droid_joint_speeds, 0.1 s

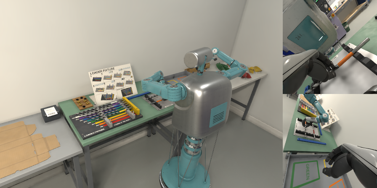R joints 108 95 -78 109 114 -78 -29, 399 -419 227, 1 0 -100, 71 71 1, 19, tips 15 30 125, 24 63 125, 7 64 126. L joints 85 5 -88 69 116 -104 -112, 393 19 32, -10 0 -99, 99 0 -10, 6, tips 15 -37 124, 24 -58 126, 7 -58 125. Torso joints 272. Base. Camera -728 1110 970, 69 -52 -50, -57 -82 5

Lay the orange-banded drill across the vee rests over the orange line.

[0.00, 0.00, 0.00, 0.00, 0.00, 0.00, 0.00, 0.81, 0.000, 0.000, 0.000, 0.000, 0.000, 0.000, 0.000, 0.000, 0.000, 0.10, 0.08, 0.17, 0.06, 0.17, -0.14, 0.17, 1.00, 0.000, 0.000, 0.000, 0.000, 0.000, 0.000, 0.000, 0.000, 0.000, 0.000, 0.000, 0.000, 0.00]
